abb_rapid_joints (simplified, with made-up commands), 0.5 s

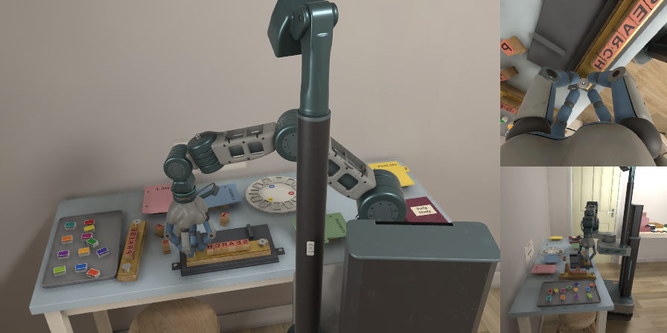R joints 4 -93 42 71 0 67 -94, 234 467 66, 0 0 -100, -100 -4 0, 29, tips 0 -24 158, 24 0 157, 0 24 157, -24 0 157. Torso joints 503. Base. Camera -758 192 920, 85 9 -52, 8 -100 -4
MoveAbsJ [4.1,-93.0,41.9,71.1,0.0,67.2,-93.6], v10, fine, tool0;
g_MoveTo 28.9;
Set_thumb [0.0,-23.7,157.5];
Set_index [23.7,0.0,157.3];
Set_middle [0.0,24.1,157.1];
Set_ring [-23.7,0.0,157.0];
Set_torso [503.2];
Set_base [0.0,0.0,0.0];

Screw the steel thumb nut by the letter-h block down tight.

MoveAbsJ [3.6,-92.6,42.2,72.2,0.1,65.8,-153.6], v20, fine, tool0;
g_MoveTo 29.1;
Set_thumb [0.0,-23.9,157.6];
Set_index [23.8,0.0,157.4];
Set_middle [0.0,24.3,157.0];
Set_ring [-24.1,0.0,157.1];
